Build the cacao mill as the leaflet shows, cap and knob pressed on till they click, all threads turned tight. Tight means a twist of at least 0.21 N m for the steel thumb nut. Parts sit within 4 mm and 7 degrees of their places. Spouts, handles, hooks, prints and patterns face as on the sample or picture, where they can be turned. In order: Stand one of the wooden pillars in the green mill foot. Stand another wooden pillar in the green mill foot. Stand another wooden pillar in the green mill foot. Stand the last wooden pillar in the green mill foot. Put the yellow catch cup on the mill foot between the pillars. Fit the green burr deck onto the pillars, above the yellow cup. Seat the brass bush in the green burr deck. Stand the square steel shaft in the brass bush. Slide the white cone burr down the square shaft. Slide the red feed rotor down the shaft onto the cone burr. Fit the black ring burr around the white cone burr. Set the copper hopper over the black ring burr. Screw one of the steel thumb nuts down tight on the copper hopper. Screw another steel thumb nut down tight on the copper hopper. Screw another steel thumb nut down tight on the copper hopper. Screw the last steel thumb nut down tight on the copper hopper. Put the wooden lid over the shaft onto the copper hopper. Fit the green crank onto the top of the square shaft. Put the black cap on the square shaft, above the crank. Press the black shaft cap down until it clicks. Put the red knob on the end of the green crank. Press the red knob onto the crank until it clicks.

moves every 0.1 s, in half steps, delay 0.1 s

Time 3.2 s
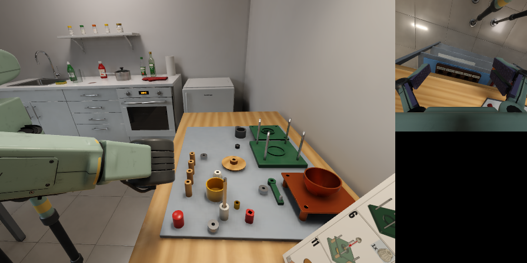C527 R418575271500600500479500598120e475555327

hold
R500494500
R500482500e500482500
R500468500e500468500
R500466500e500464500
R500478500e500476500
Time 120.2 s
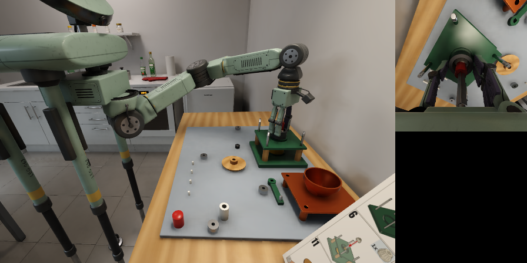C527 R574574399500600500416500445062e503531451

R500494500
R500484500
R500464500
R500444500
R500430500
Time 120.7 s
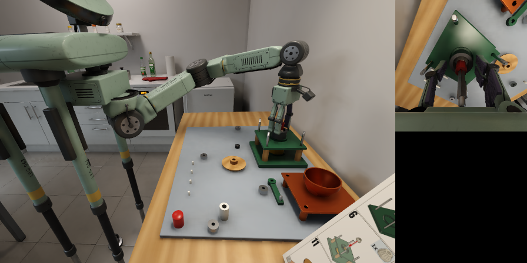C527 R574569399500600500416500445062e502528449

R500422500
R500420500
R500422500
R499438492
R501458478
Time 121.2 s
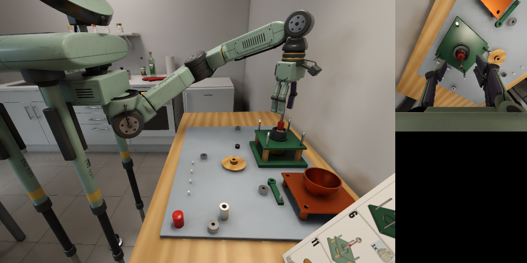C527 R574549399500600500417500445062e502520441

R502490453502500500538
R508522429
R509544406
R509554392
R508558384
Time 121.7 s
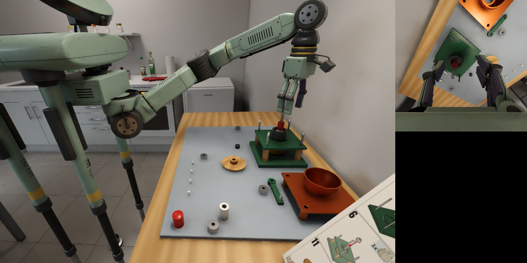C527 R576552383500600501416500445077e507523429

R510560382
R510558384
R508560382
R507554394
R507546410
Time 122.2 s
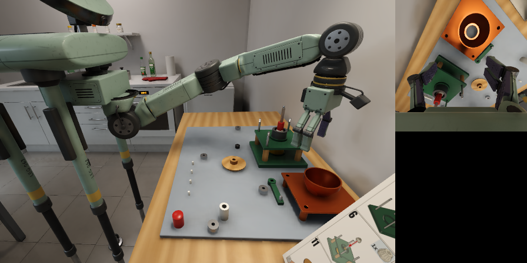C527 R578568351499600501416500445100e513530408

R506538435
R504532463
R502524486
hold
R500502500
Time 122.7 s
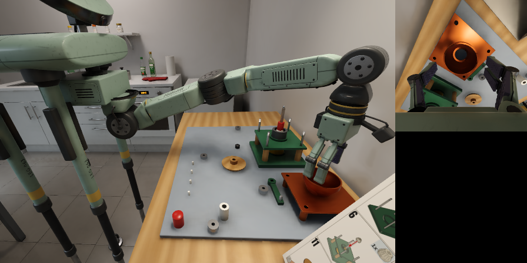C527 R579575341500600501417500445100e514535400

hold
hold
hold
R500516500
R502534500
R502544500
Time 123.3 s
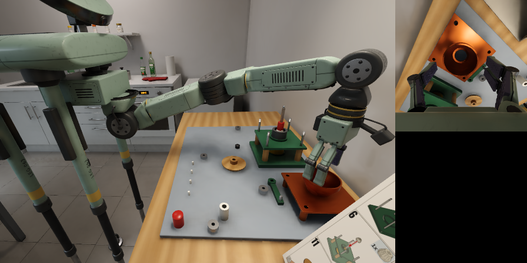C527 R579578341500600501416500445100e515536402

R502538500
R500522500
hold
hold
R500500500500500500475
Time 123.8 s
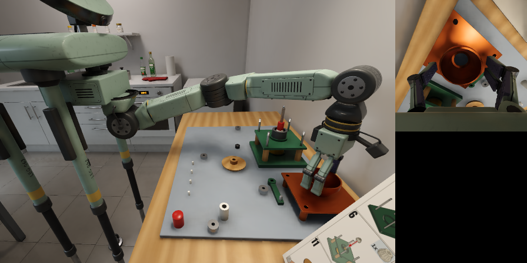C527 R579584341500600501417500445100e516538403

hold
hold
hold
hold
R498500500
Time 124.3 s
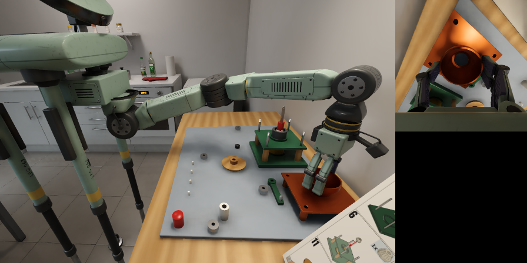C527 R579584341500600501417500445084e516538403

hold
hold
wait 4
R498486502
R499470506
R498440518
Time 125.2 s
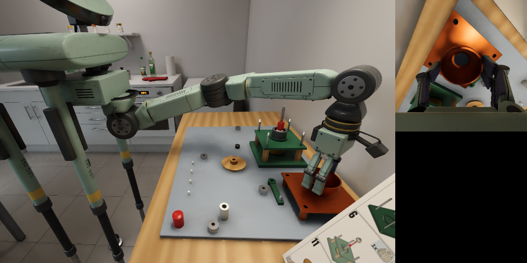C527 R579581342499600501416500445083e516537403

R496418533
R494398553
R494394567
R493394573
R493396575
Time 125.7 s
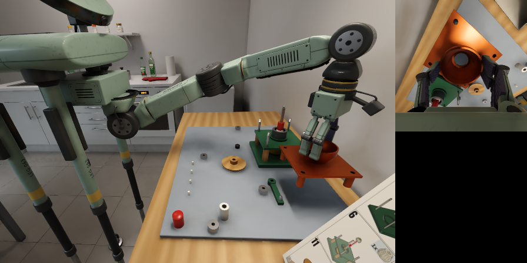C527 R578560355500600501416500445083e512527409

R491400578
R491406580500500500500
R491416592
R490432600
R491456610
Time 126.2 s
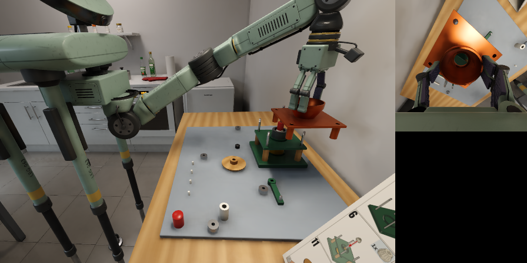C527 R576537380500600500416500445083e506517417

R489476610500500500500
R491492596
R491498576
R493508545
R497514523
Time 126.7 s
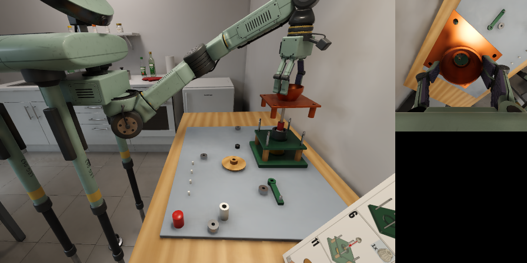C527 R574537399500600500416500445083e502516434

R499510506
hold
hold
hold
hold
hold
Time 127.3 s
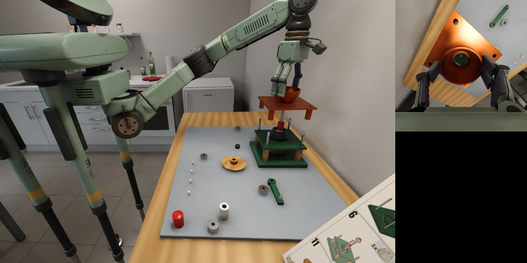C527 R574539399500600500416500445083e501517436

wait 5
R498502498
R498514496
R498528498
R498538500e497510525
R498534502e497510523
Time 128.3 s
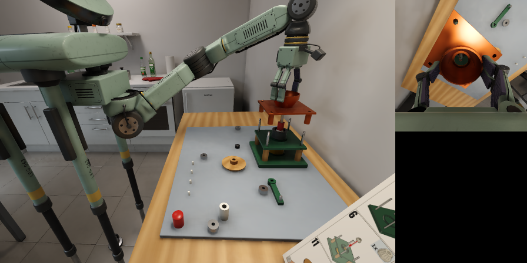C527 R574545399500600500416500445083e501519440

R498528500e500510516
R500522500e499508510
R500522500
R500528500
R498534500
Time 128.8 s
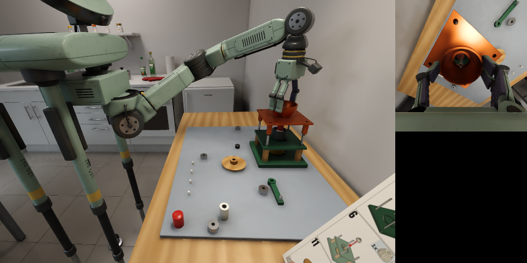C527 R574554399500600500416500445084e501522443

R498544500
R500548502
R500534500
R498518500
R498504500
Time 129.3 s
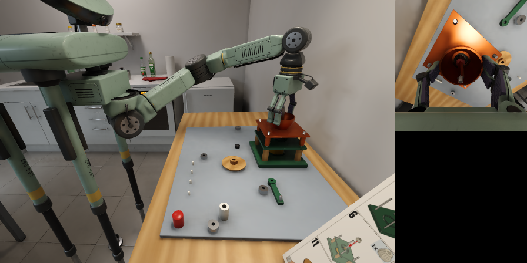C527 R574564399500600500416500445083e502526448

hold
hold
R500500498500500500511
hold
hold
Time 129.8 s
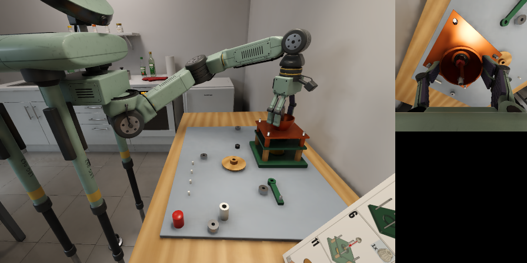C527 R574564399499600500416499445089e502526448

hold
R500498502
R498482502
R498460500
R500432500
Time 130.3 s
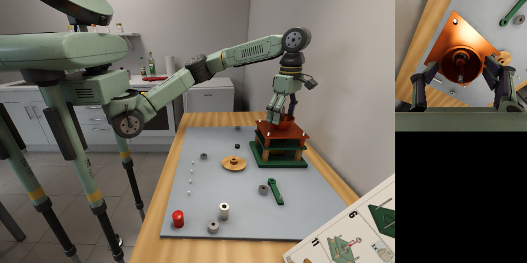C527 R574560399499600500416499445094e502525447

R500412498
R493420489502496500500
R485438474502488500460
R469468445500474500460
R454494421500462500460
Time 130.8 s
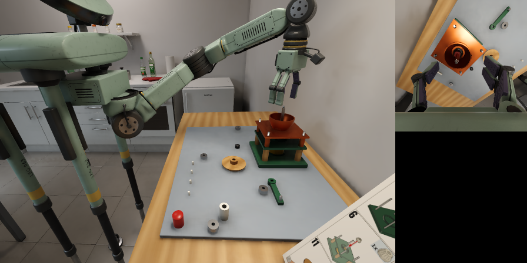C527 R571544393500600500422500438087e501517438

R447530410500458500460e502504502
R447556410500458500463e511520507
R452578417500460500500
R454588421500462500500e520534502
R454594423498464500500e528546499
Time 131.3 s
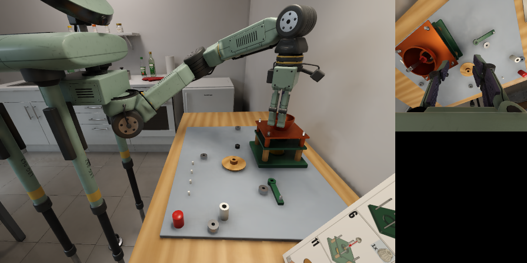C527 R557560369500600501451501413042e503520439

R457596427498464500500e527544493
R460596432498468502500
R462596436498470502500
R469586445498474500500e520530483
R477568458500478500500e524544485
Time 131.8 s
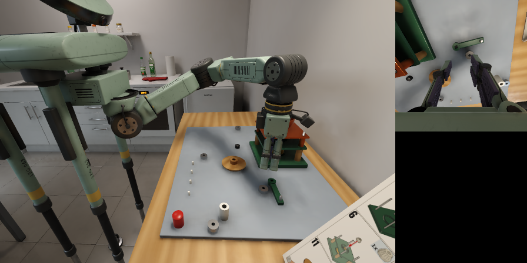C527 R547584353500600500476500403042e509530435

R485550476e519544494
R492536487498496500500
R498518496
hold
hold
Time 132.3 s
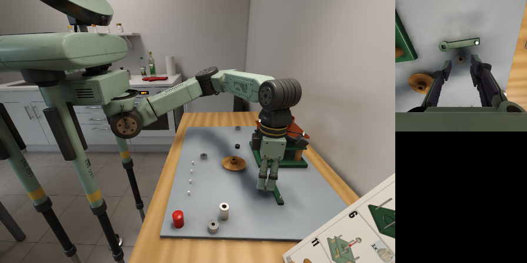C527 R546590351500600500479500402042e512536434

hold
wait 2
R502510500
R504520502500498500500
R504532502
R502536500
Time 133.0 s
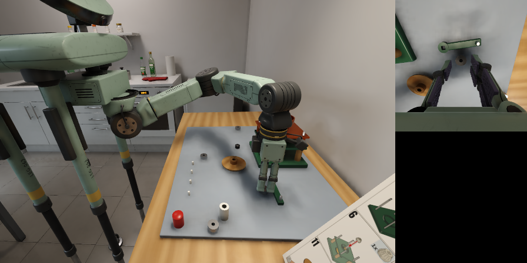C527 R546594351500600500480500402042e512537435

R502534500
R500524500
R500512500
hold
hold
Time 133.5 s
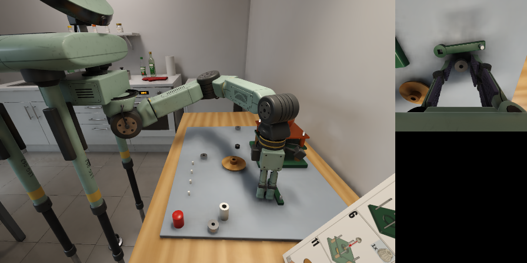C527 R546599351500600500480500402042e513540435

R500500500500500500476
hold
hold
hold
hold
hold
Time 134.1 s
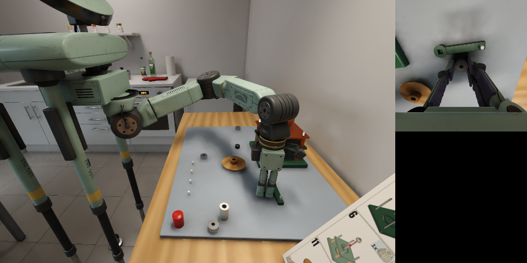C527 R546599351500600500480500402027e513540435

hold
hold
hold
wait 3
R500486502
R500470504500498500500
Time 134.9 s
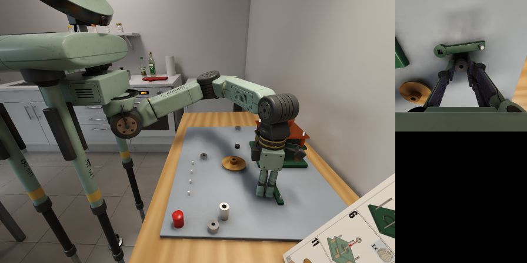C527 R546598351500600500480500402026e513540435

R506452513500490500500
R509444523500476500500
R512442537500446500500
R515442542500416500500
R518436552502400500500e481476526
